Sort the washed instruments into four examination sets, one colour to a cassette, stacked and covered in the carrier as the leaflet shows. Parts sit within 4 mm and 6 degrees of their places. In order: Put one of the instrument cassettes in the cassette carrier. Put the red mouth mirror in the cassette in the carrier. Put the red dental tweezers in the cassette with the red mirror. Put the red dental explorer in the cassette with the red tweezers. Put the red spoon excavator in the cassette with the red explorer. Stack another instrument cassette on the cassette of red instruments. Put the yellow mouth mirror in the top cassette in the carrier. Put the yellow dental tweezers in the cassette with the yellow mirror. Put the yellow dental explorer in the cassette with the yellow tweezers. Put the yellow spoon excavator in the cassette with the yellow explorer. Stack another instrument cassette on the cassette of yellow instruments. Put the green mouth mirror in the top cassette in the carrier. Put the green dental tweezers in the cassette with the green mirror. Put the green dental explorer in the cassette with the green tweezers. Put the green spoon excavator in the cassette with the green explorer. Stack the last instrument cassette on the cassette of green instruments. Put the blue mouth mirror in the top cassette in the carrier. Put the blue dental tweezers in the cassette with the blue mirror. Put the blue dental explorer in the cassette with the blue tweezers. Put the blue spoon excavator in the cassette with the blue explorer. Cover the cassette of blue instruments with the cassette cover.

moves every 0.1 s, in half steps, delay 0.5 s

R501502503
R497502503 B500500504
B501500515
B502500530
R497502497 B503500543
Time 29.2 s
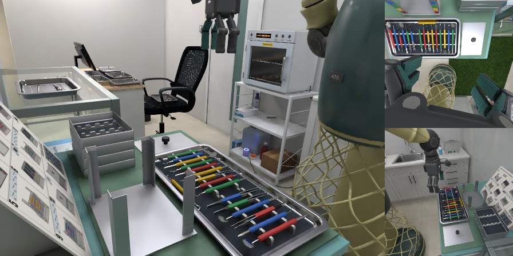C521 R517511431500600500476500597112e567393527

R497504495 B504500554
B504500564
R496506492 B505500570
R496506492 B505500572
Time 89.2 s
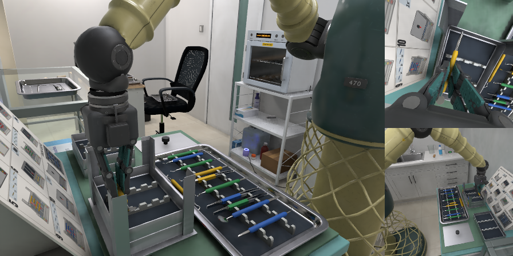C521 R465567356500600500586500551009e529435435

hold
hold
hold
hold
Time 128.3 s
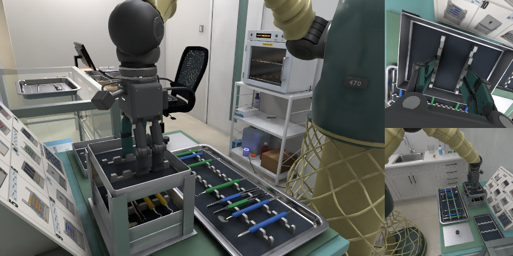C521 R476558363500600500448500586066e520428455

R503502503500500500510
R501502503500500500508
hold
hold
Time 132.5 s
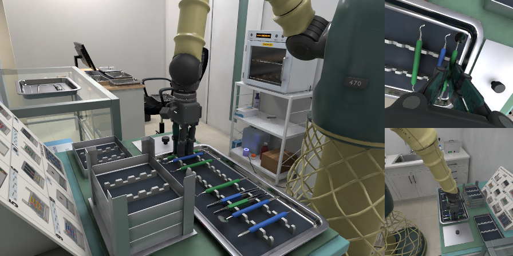C521 R495581425499600499449500586011e521415478

R502498501
R502486501
R502472501500498500500e490504518
R504450501499488502500e492496539
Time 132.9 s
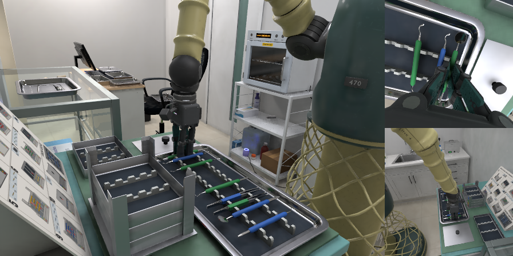C521 R495582425499600499449500586009e521416477

R502432501500476500500e494490557
R496412492502462501500e491492575
R492400479502450501500
R483408461500442500500
R476426444500440500500
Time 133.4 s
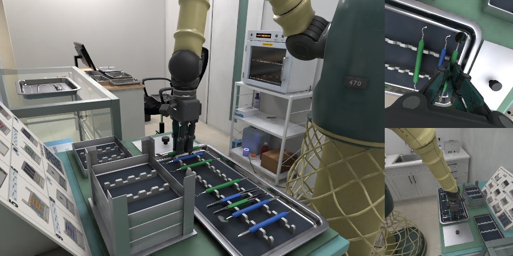C521 R495577425499600499448500585009e522414480

R466448422500440500500
R459466405502440501500e441566460
R456486395500442500500
R455498393500446500500
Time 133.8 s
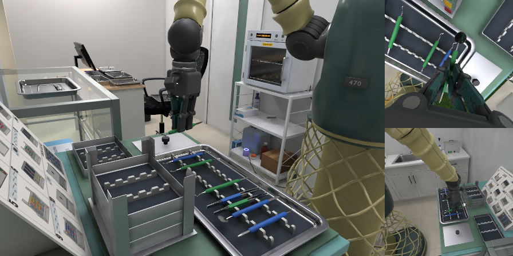C521 R494558422498600499424499565009e523408497

R453502390500448500500
R457502387498448499500e453584405
R456504389497448501500e459588405
R455506393497448501500e467590399
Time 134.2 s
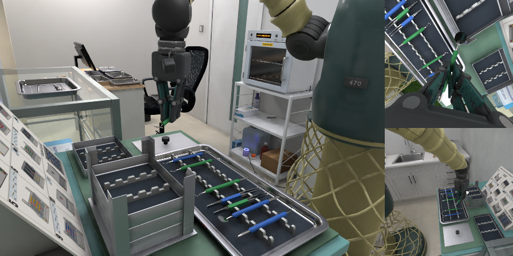C521 R486547404499600500403499525009e517414501

R459520399497448501500e472596397
R464538409497452501500e478598400
R476558438497470501500e481590416
R490566467e485576436
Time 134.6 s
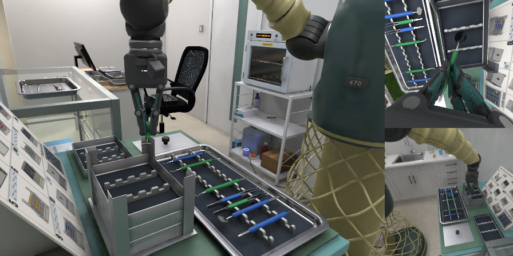C521 R476547380500600500401500485009e508427486

R497554489e489558455
R503534497e494544467
R504518499499500502500e496534473
R504510501
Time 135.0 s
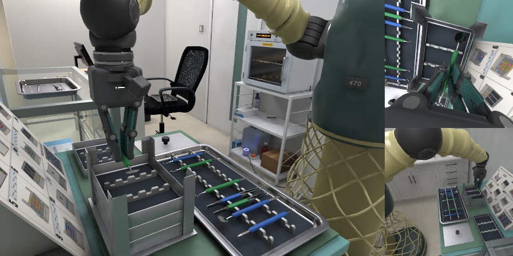C521 R467552359500600500413500451009e503443469

R501504503
R501502503
hold
hold
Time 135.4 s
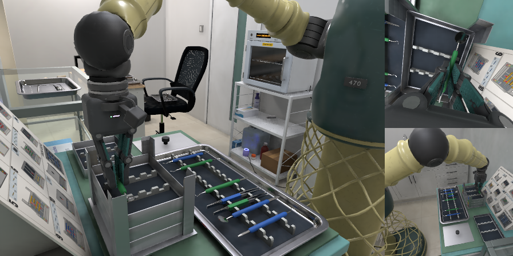C521 R465562356500600499414499449009e502450463

hold
hold
hold
R501512503499498502500
R502524501
